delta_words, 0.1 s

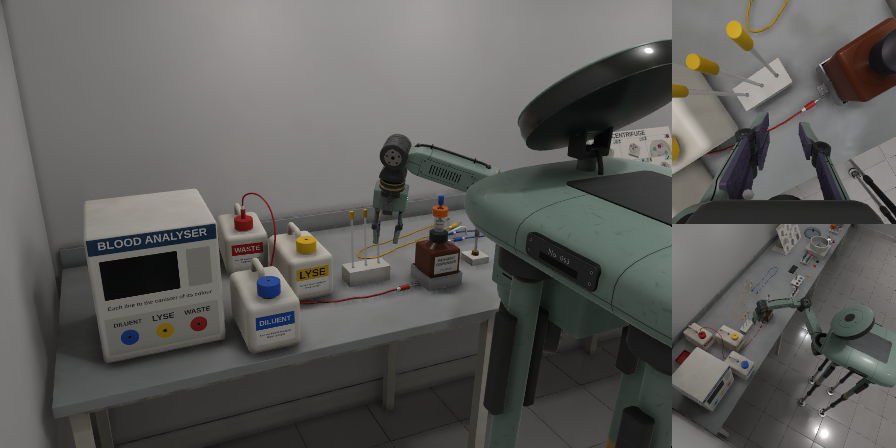R 133 594 1429, -4 98 22, 98 8 -18, 38. Base. Camera 1565, 0 37 93, 100 0 0

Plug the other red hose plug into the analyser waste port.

R right 21 down 30 away 4 tipnear 2 cw 23 tipright 1 B500500500
